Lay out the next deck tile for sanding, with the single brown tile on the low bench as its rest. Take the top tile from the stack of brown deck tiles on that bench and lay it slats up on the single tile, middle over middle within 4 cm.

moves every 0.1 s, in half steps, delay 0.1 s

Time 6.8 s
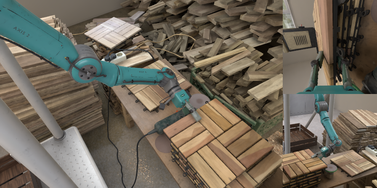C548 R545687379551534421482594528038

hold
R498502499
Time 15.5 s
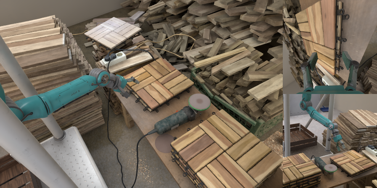C548 R474697440554574539439567457081

R481424487
R489454490
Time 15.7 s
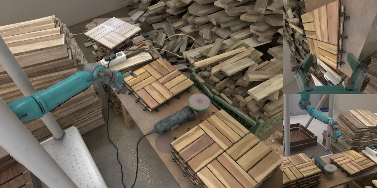C548 R472688439554575539439567457096

hold
R498498499
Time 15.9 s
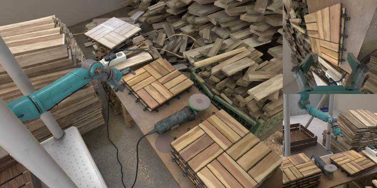C548 R471685438554575539439567457096

hold
hold
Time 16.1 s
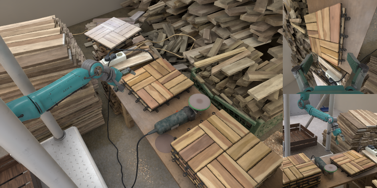C548 R471685438554574539439567457096

hold
hold
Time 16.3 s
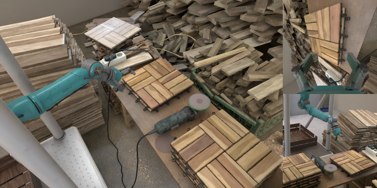C548 R471685438554574539439567457096

hold
hold
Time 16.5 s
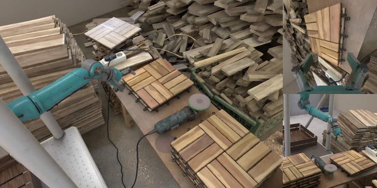C548 R471685438554574539439567457096

hold
hold
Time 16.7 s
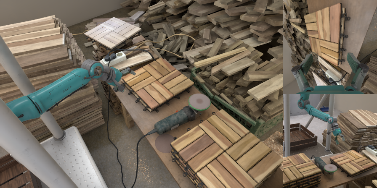C548 R471685438554574539439567457096

hold
